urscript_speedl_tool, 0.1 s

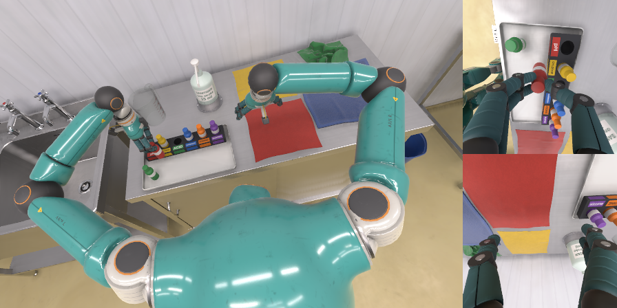R -11 586 522, -9 90 42, -98 -1 -19, 126, tips 0 -75 146, 12 74 147, -12 74 147. L -410 621 447, 1 100 1, -19 -1 98, 12, tips 0 15 145, 12 -14 146, -12 -16 147. Base. Camera 1665, -15 85 51, 98 18 0

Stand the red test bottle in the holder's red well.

speedl(in_tool([0.000, 0.000, 0.000, 0.00, 0.00, 0.00]), a=5) # right
rq_move(0) # right
set_thumb([0.000, 0.000, 0.000]) # right
set_index([0.000, 0.000, 0.000]) # right
set_middle([0.000, 0.000, 0.000]) # right
speedl(in_tool([0.109, 0.034, -0.002, 0.00, 0.00, 0.00]), a=5) # left
rq_move(255) # left
set_thumb([0.000, 0.000, 0.000]) # left
set_index([0.000, 0.000, 0.000]) # left
set_middle([0.000, 0.000, 0.000]) # left
set_base([0.000, 0.000, 0.00])
